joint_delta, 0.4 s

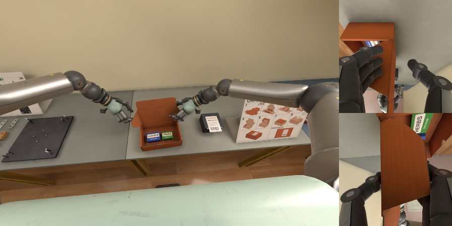R joints 77 47 -103 95 -30 22 -37, 541 -61 175, 2 76 -65, -100 2 -1, 25, tips 0 -28 145, 23 27 147, 0 14 147, -23 18 146. L joints 87 51 -106 93 -50 20 -46, 552 187 173, 0 -51 -86, 100 -1 0, 43, tips 0 31 145, 23 -30 147, 0 -30 147, -23 -31 146. Torso joints 925. Base. Head -5 54. Camera 130 -6 761, 58 -5 -81, -8 -100 0

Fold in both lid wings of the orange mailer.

R501495501491499504499492t500501500i500499500m500492500r500494500 L463531526539551518509501t500500500i500500500m500500500r500501500 B500500500
